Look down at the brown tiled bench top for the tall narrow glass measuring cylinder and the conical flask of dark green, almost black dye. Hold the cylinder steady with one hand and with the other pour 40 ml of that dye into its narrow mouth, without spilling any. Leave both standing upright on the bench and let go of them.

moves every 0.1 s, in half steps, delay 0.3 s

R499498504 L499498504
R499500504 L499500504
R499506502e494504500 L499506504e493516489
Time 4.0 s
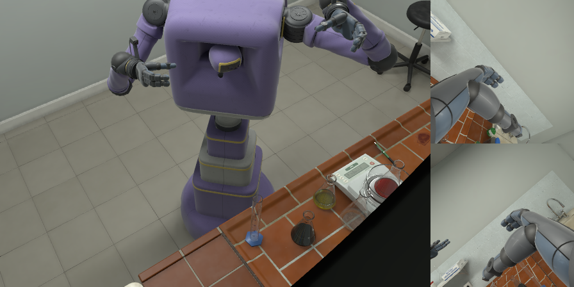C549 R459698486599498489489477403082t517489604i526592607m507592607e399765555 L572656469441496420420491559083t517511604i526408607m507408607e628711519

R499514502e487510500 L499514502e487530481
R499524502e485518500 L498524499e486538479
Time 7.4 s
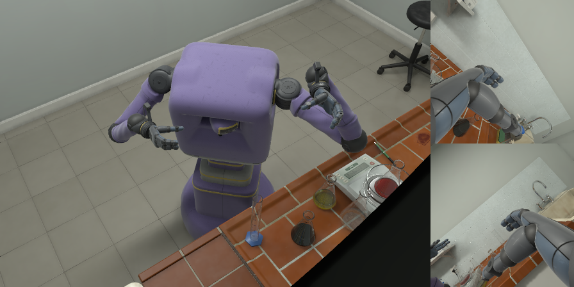C549 R459768485599498489488477403082t517489604i526592607m507592607e385830551 L572726468441497420420491559083t517511604i526408607m507408607e617784495

Re497508497 L500504506
hold
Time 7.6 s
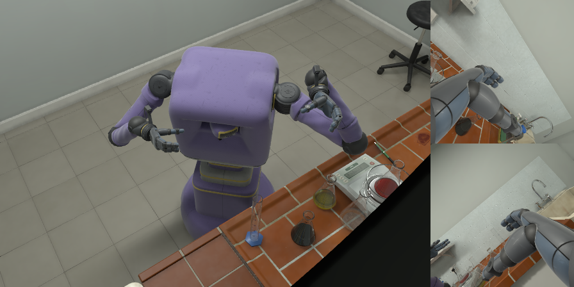C549 R459772485599498489488477403082t517489604i526592607m507592607e384836548 L572730469441496420420491559083t517511604i526408607m507408607e618787494

hold
hold
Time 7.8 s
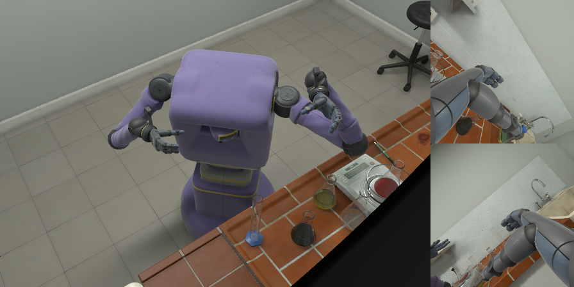C549 R459772486599498489488477403082t517489604i526592607m507592607e384837548 L572730469441496419420491559083t517511604i526408607m507408607e619788494

hold
R502502499 L500500500t500499500i500501500m500501500
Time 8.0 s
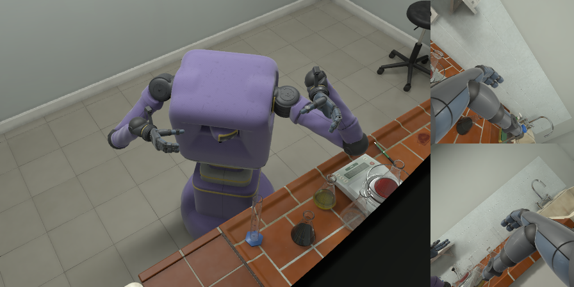C549 R459772486599498489488477403082t517489604i526592607m507592607e384837548 L572730469441496420420491559083t517511604i526408607m507408607e619787494

R514508481503498505500 L499506491506498495500t500496501i500505500m500505500e513500512
R529514459505498512500 L498512480511494491500e525488527
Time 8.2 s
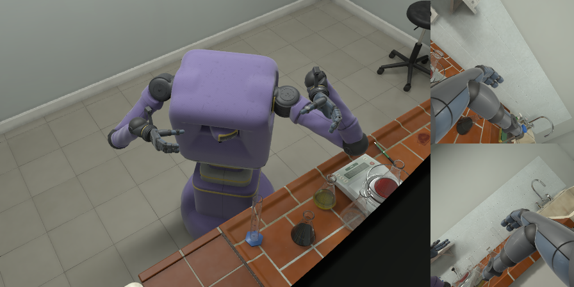C549 R459772486599498489488477403082t517489604i526592607m507592607e384837548 L572731469441496420420491559083t517511604i526408607m507408607e619788494

R544518438505498516500 L499522470516492490500t500495501i500505500m500505500e527484533
R554522427505498518500 L499534462521490487500t500494501i500502500m500501500e527484533
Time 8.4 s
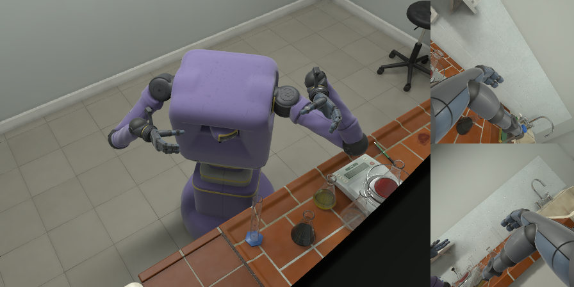C549 R460773485599498489489477403082t517489604i526592607m507592607e384837548 L572731469441497419420491559083t517510604i526409607m507409607e619788494

R558522419507498519500 L498546458523488486500t500485502i500508501m500504501e524484530
R557520417509498519500 L499554456523488486500t500495501i500504500m500502500e516490522
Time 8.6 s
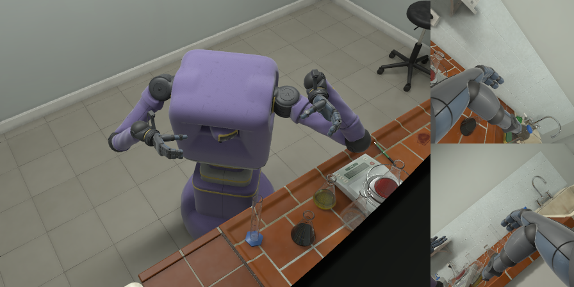C549 R465776478599505490492479403082t517489604i526592607m507592607e387835539 L572734465444505417417491556079t517507605i526413607m507413607e623786499

R557518415506498521500 L498560453524488484500t500502500i500501500e510492514
R557518415506498521500 L498566453526488485500t500507499e500498500
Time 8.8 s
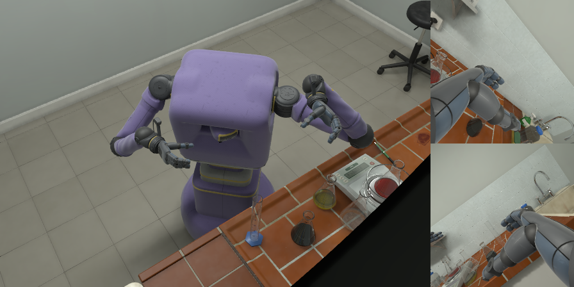C549 R470778471599511491493480402082t517489604i526592607m507592607e389834535 L572738461447513416415490552075t517504606i526414607m507414607e624785500

R557520415507498519500 L499570456525488487500
R557522415507498519500 L497574455524490484500
